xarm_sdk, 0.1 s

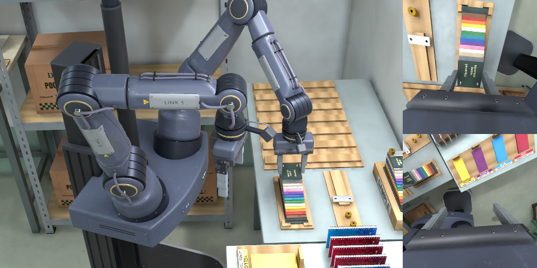R 358 -226 313, 0 0 -100, 0 -100 0, 110. L 439 113 71, 0 0 -100, -94 -34 0, 57. Base. Camera 651 -1148 1170, -29 74 -61, 94 34 -4
right.set_servo_cartesian([358.1, -226.4, 313.2, 180.0, 0.1, 0.0])
right.set_gripper_position(850)
left.set_servo_cartesian([438.9, 113.3, 71.0, -180.0, -0.2, -70.1])
left.set_gripper_position(438)
base.move(0.0, 0.0, 0.0)

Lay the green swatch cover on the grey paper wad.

right.set_servo_cartesian([358.1, -226.5, 313.2, 180.0, 0.2, 0.0])
left.set_servo_cartesian([438.8, 113.7, 66.2, -180.1, 0.1, -70.1])
left.set_gripper_position(516)
base.move(0.1, 0.0, 0.0)
